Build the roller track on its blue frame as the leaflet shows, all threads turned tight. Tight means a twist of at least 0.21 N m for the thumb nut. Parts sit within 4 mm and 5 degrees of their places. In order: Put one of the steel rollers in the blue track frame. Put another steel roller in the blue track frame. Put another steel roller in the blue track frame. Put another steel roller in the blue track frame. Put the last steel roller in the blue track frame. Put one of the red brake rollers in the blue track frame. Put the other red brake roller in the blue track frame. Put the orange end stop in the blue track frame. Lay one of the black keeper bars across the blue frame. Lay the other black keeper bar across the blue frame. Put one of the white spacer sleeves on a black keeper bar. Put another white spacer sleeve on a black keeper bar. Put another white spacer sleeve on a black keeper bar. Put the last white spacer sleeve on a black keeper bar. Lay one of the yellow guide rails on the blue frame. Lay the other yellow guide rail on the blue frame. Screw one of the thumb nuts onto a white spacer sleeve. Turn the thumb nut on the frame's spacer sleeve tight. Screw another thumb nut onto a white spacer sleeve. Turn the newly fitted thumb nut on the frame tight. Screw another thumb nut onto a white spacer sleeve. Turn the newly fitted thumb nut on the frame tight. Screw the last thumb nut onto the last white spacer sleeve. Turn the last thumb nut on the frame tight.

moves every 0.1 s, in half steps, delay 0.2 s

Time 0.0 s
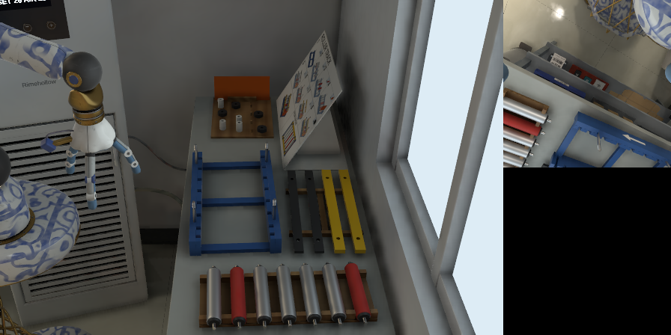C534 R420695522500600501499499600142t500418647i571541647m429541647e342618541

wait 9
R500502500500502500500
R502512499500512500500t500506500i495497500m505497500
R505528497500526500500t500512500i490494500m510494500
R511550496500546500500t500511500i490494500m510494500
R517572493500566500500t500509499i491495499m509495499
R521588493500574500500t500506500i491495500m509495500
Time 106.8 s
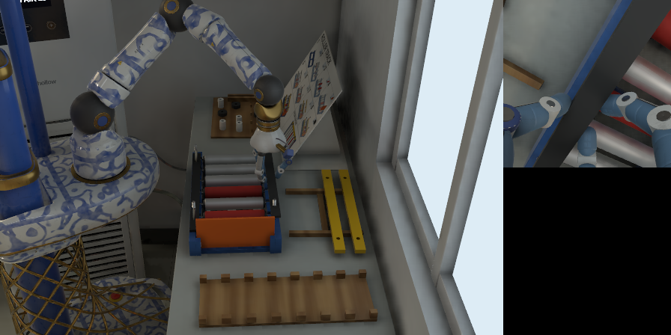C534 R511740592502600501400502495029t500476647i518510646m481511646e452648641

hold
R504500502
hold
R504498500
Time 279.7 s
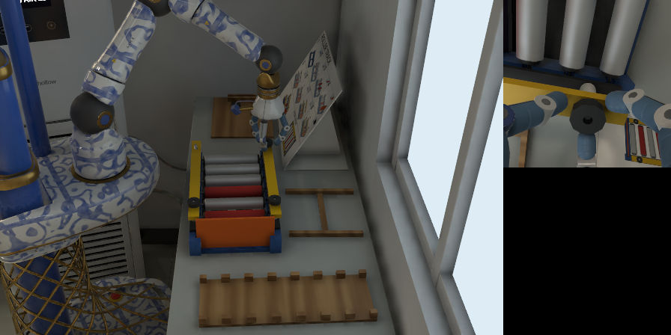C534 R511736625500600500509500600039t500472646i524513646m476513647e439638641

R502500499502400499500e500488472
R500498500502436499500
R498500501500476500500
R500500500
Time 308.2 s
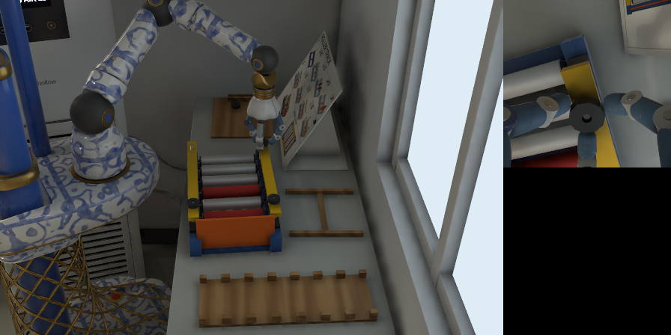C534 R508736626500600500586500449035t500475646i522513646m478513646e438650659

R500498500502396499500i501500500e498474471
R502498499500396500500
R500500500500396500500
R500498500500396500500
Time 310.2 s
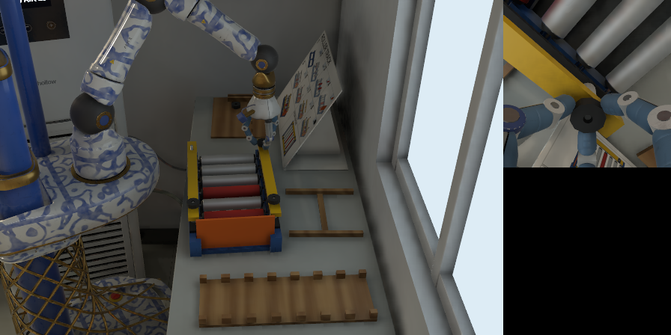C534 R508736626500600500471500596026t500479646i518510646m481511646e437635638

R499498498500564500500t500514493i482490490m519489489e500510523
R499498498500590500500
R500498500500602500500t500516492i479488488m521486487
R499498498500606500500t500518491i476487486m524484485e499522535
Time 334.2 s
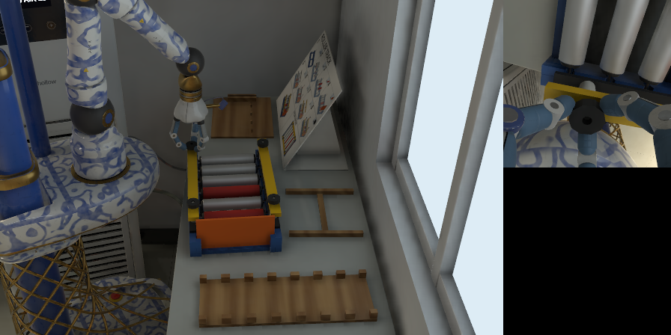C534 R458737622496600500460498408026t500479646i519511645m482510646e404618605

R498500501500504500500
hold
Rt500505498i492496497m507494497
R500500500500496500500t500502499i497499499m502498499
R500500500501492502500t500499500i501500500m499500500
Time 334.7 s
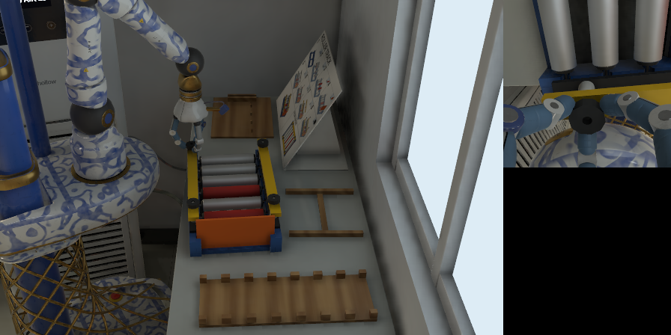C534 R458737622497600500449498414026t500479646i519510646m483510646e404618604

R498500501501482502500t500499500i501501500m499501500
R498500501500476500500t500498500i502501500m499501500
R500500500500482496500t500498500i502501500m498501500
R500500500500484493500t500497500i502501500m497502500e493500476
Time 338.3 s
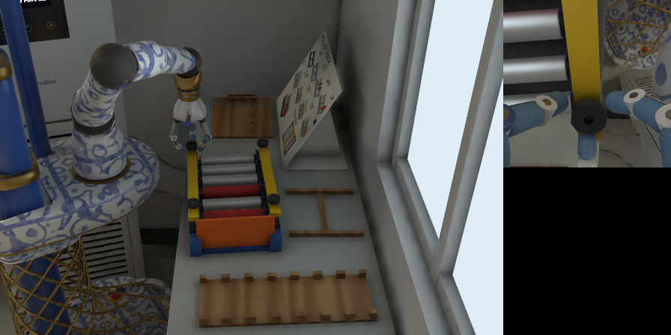C534 R458737622499600500413499549037t500474646i523513646m477513646e427644554

R500500500500520500500t500506497i491495496m509495496e497494502
R500500500500536500500t500508497i489494496m511494495
R500500500502566499500t500506498i492496497m508495497
R500500500500596500500m507494497
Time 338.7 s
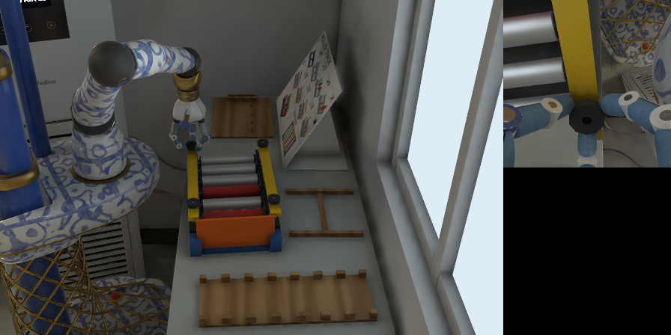C534 R458737622499600500419499558027t500479645i519510645m482511645e426642555

R500500500500610500500i492496497
R500500500500612500500t500506498i491496497m509493496e460450560
R497500499501612502500i491496496
R499500498501612502500
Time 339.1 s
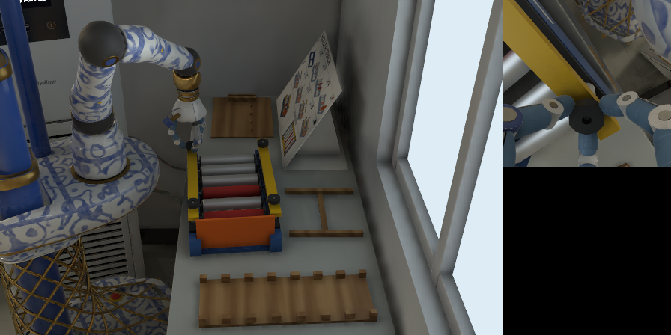C534 R458737622500600500483500599026t500479646i518510645m482511646e418631566

R499500498500612500500
R497500499500612500500
R498500501500612500500e470474565
R497500499501612502500
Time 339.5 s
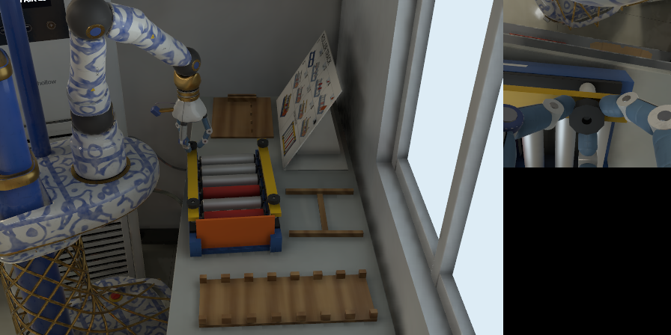C534 R458737622500600500552500586026t500479646i518511645m482511646e410623582

R497500499501612502500
R497500499500614500500
R497500499500614500500
R497500499500612500500
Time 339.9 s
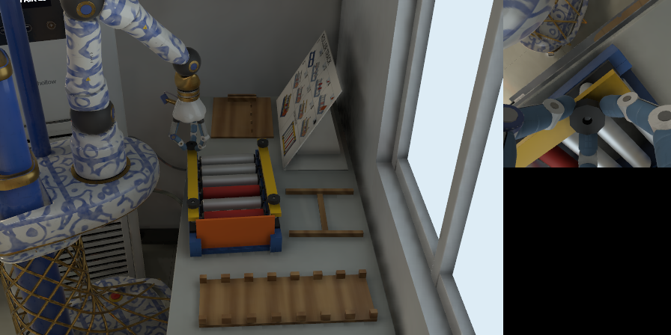C534 R458737622499600500598501521026t500480646i518511645m482512646e405619594

R497500499500612500500i491495496m508491495
R497500499500612500500
R496500500500612500500
R497500502500612500500
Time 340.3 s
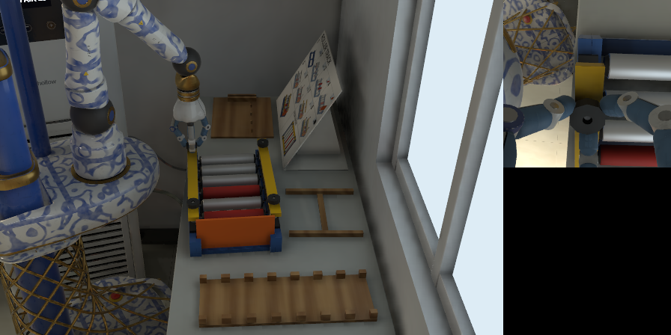C534 R458737622500600500582500443026t500480646i519511645m483511646e403618599

R497500502500612500500
R497500502500604500500
R497500499502568499500
hold
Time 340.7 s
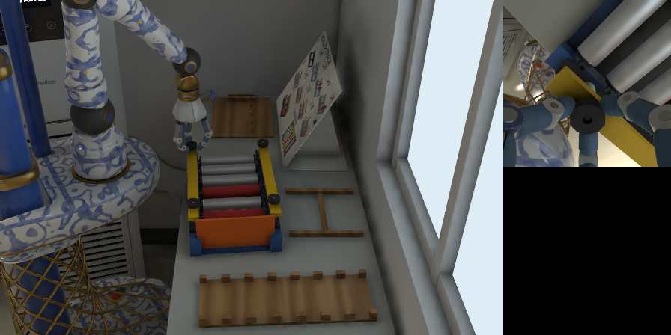C534 R458737622500600500507500400026t500480646i519511645m483511645e403618602

R497500502500504500500
hold
hold
R500500500500500500500
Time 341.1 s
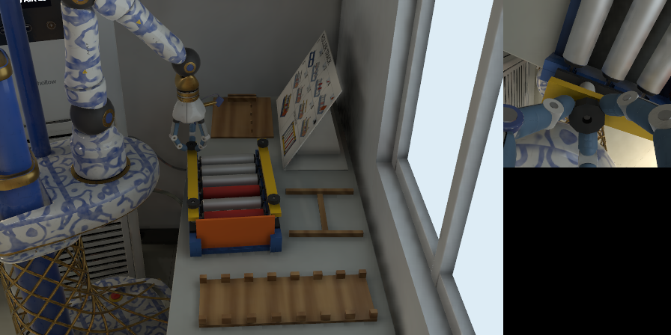C534 R458737622500600500494500400026t500479646i519510645m483511645e402618601

Ri490496496m506492496
hold
hold
R500500500500500500500
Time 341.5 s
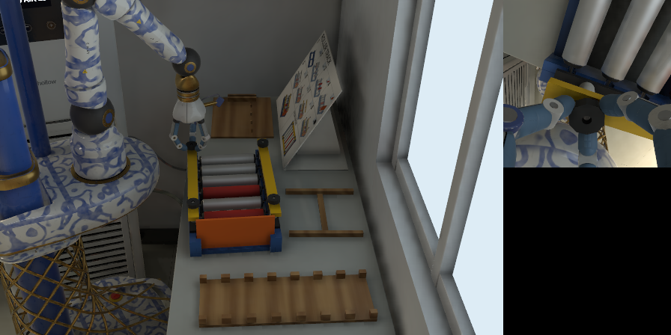C534 R458737622500600500493500400026t500479646i518510645m482510645e402618602

hold
hold
hold
Ri492496497
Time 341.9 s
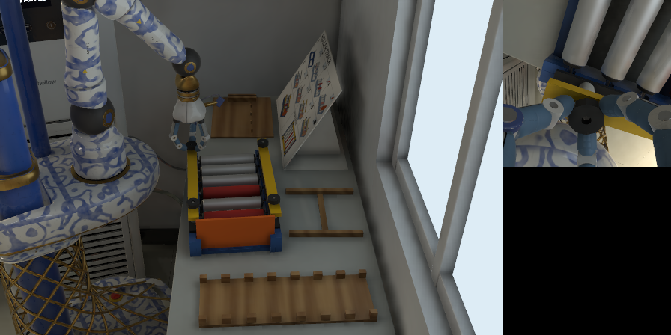C534 R458737622500600500493500400026t500479646i518511645m482510645e402618602

R498500501500496500500t500503499i496498499m503496499
R497500502500490500500t500499500i500500501m500500501
R497500502500480500500i501500500m499501500
R497500502501466502500t500498500i501500499m499501499
R498500501501436502500t500498500i501500499m498501499
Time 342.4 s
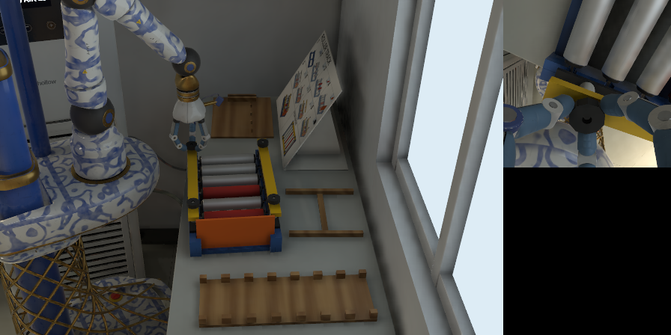C534 R458737622500600500503500400029t500478646i520512646m481511646e402618601

R500500500500408500500t500497500i501500499m497501500
R500500500500396500500t500498500
R500500500500394500500
R500500500500392500500
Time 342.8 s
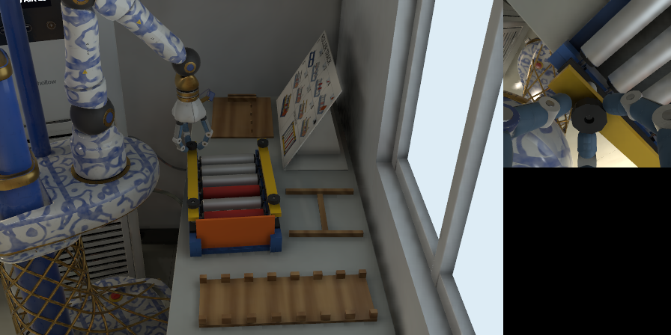C534 R458737622500600500555501417033t500475646i521513645m479512645e402618601

R500500500500390500500e503502485
R500498500500390500500t500499500m499501500
R500498500500392500500i501500501m498501501
R500500500500392500500t500499500i502501501
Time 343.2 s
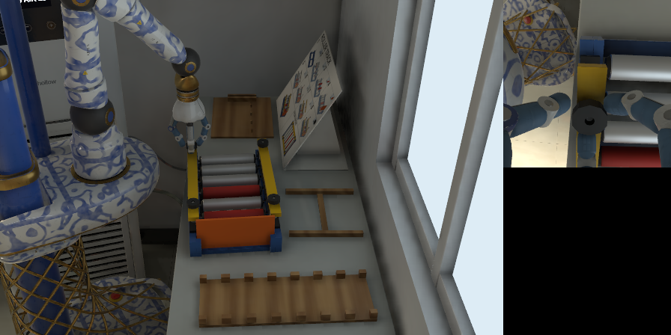C534 R458737622500600500599500490035t500474646i522513645m478512646e403619598

R500500500500392500500m499501501e509500483
R500500500500392500500t500499500
R500500500500392500500m499501500e513506467
R502500499500392500500
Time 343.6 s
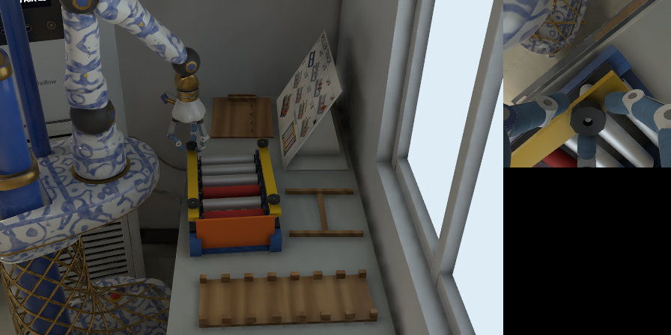C534 R457737622500600500584500555037t500473646i523513646m477513647e404619595

R502498499500392500500
R500498500499392498500e523516443
R500500500499392498500
R502500499500392500500
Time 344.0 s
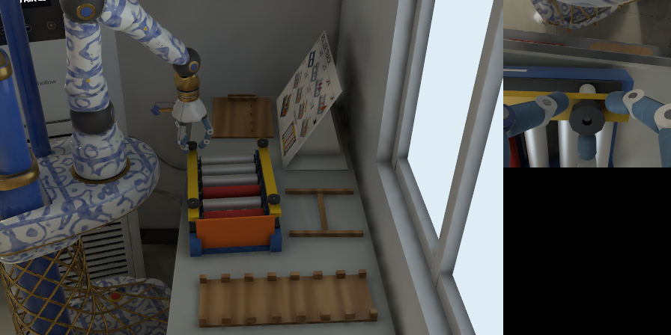C534 R457737622500600500510500599039t500473646i523514646m476514646e408621584

R502500499500394500500
R500498500500394500500e535540429
R500498500499394498500
R500500500499392498500
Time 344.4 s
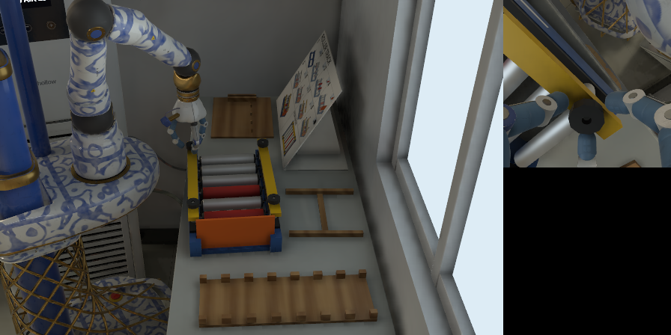C534 R457737622499600501437499578039t500473646i523514646m476514646e415628570

R500500500499400498500e539548443
R500500500500436500500
R500500500500476500500
hold
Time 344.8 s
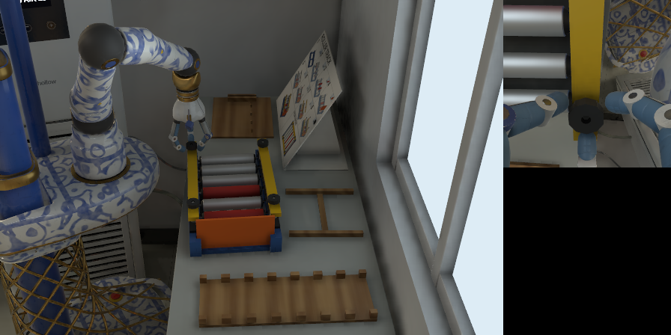C534 R458737622500600501405499532039t500473646i523514646m476514646e422637559

hold
R502500499t500502500i498499500m502499500
R503500501500504500500t500507500i494496500m507496500
R501500502500506500500t500503500i498499500m502499500
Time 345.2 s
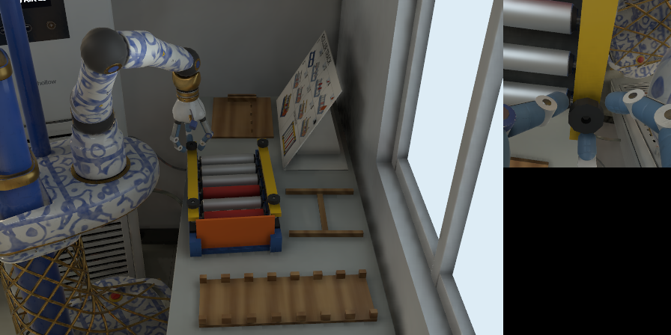C534 R458737622500600501405499531038t500473646i523513646m476514646e422637559

R500500500500510500500t500503499i495497498m505497498
R500500500500520500500t500507498i491495496m510495496
R500498500500536500500t500508497i489494495m511494495
R500498500500566500500t500506498i492496497m508495497
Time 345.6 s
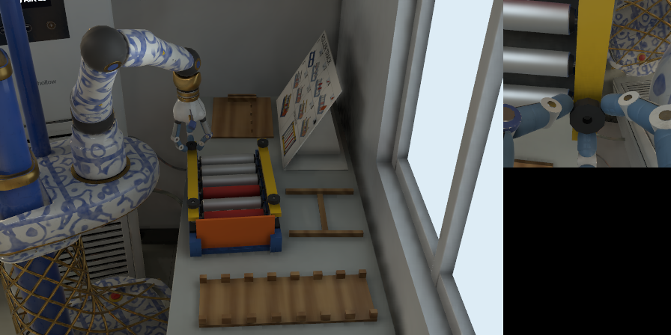C534 R458737622500600500409500542026t500479646i519510645m482511645e422636560

R498500501500592500500i491496497
R498500501501606502500t500506498m508494497
R498498501501608502500t500507497i490495496m509494496
R500500500500608500500m509495496e466468565
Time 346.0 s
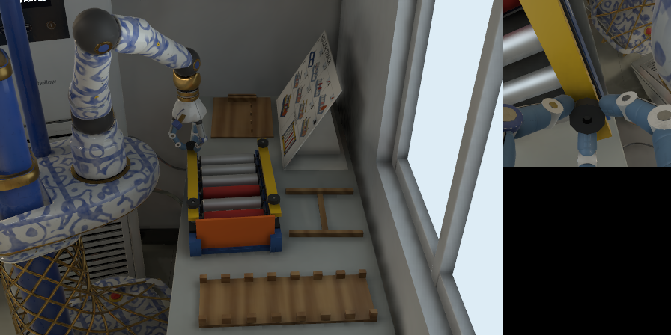C534 R458737622500600500446500584026t500478646i518510646m482510646e415628571

R498500501500608500500i491496496
R497500499501610502500
R498500501501610502500
R498500501500608500500
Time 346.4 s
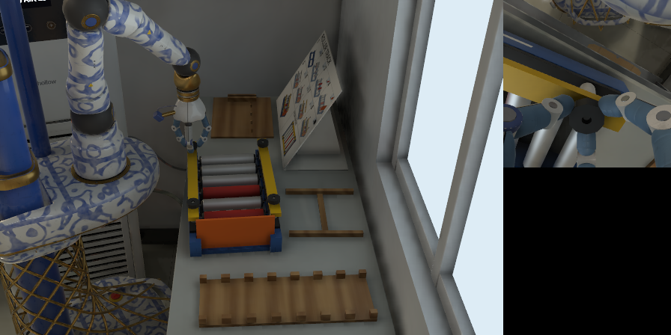C534 R458737622500600500521500598026t500479646i518510646m481510646e408622585

R498500501500608500500
R498500501500608500500
R498500501500608500500
R498500501500608500500
